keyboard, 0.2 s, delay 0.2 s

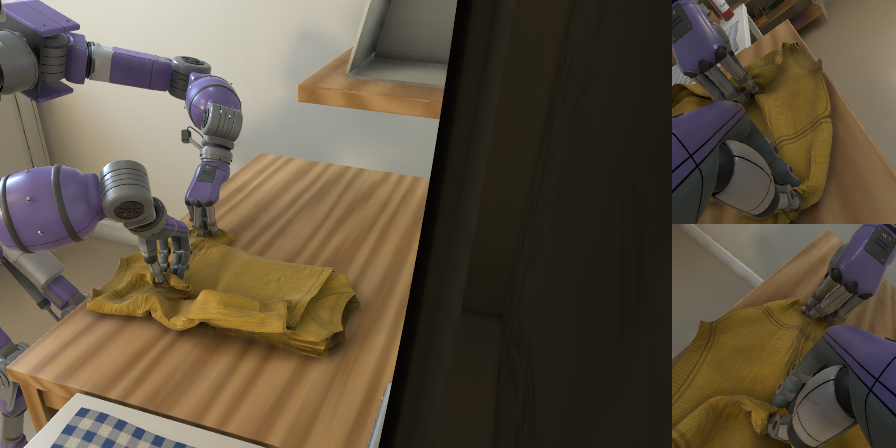R -287 561 804, -2 100 -9, 22 10 97, 5, tips 15 37 124, 20 57 126, 3 57 125, -12 56 121. L -255 572 986, 0 100 0, 18 0 98, 0, tips 15 -39 125, 21 -52 126, 9 -52 126, -13 -47 122. Base. Camera 592, 2 49 87, 100 -3 0

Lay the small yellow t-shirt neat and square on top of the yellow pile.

R> r3 z12 thumb 0 1 0 index 0 -1 0 middle 0 -1 0
